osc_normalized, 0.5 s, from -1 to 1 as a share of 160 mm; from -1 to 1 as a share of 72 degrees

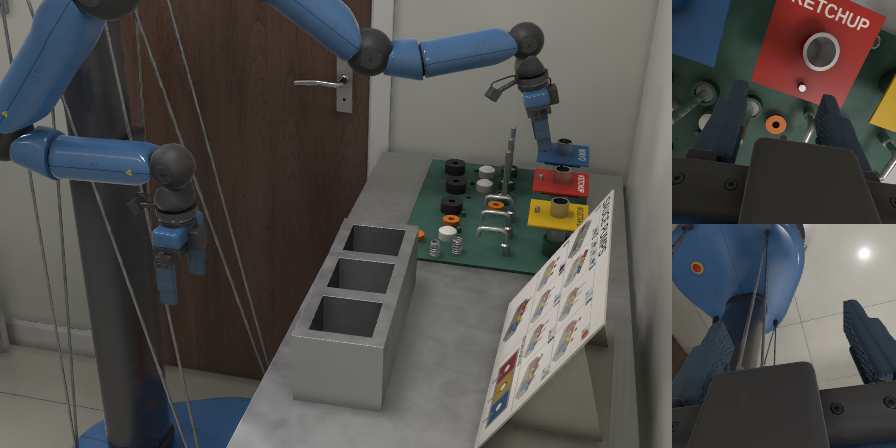R 158 -220 91, 1 0 -100, 0 -100 0, 94. L 687 433 182, 25 8 -96, 26 -97 -1, 58. Base. Camera 844 -1409 925, -28 84 -47, 95 32 1

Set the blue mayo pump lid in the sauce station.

[0.000, 0.000, 0.000, 0.000, 0.000, 0.000, -1.00, 0.002, 0.003, -0.003, 0.000, 0.000, 0.000, -0.23, 0.334, 0.410, 0.063]
